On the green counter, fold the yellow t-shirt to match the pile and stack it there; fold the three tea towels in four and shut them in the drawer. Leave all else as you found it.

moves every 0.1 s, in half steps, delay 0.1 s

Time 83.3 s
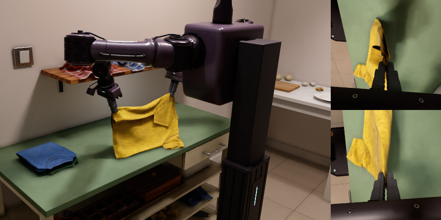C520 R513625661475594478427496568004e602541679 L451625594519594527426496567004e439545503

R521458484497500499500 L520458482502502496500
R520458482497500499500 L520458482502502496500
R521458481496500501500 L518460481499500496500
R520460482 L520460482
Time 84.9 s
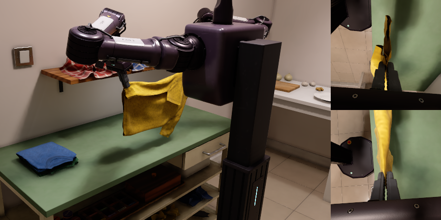C520 R527593648473592471427500568004e620537672 L465593581527592529426500568004e446539487

R512478490 L511478488
R508484490498500501500 L509484492502500499500
R504490495 L507490496
hold
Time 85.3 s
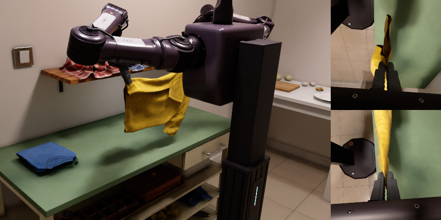C520 R529589646472591471427500568004e622537671 L467589579527591530426499568004e447539485

R502498499
hold
hold
hold
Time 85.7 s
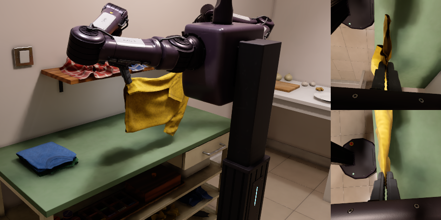C520 R529589646472591470427500568004e622537671 L467589579527591530427500568004e447539485

hold
hold
hold
hold
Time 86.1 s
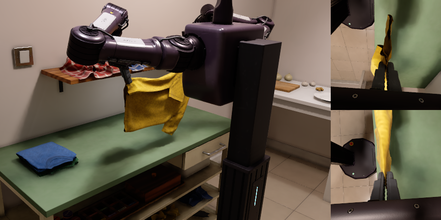C520 R529589646472591470427500568004e622537671 L467589579527591530426500568004e447539485

hold
hold
hold
hold
hold
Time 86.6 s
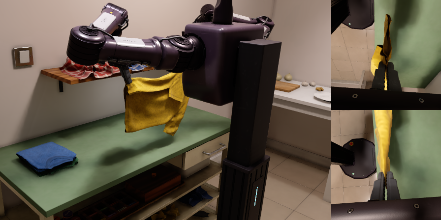C520 R529589646472591470427500568004e622537671 L467589579527591530426500568004e447539485

hold
hold
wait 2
B498500500
B488500500
